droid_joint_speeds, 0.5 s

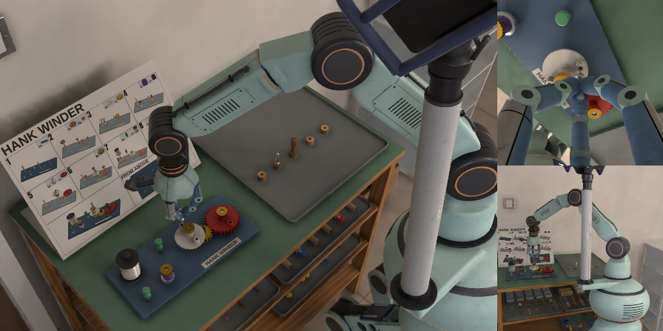R joints -50 36 84 -8 55 113, 354 434 123, 0 0 -100, 52 -85 0, 3, tips 0 -9 146, 8 4 147, -9 5 146. Torso joints 252. Base. Camera -310 821 1162, 49 -43 -76, -66 -75 0

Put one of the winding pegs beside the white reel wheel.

[-0.02, 0.03, 0.00, -0.06, -0.01, 0.06, 1.00, 0.000, 0.000, 0.000, 0.000, 0.000, 0.000, 0.000, 0.000, 0.000, 0.000, 0.000, 0.000, 0.000]
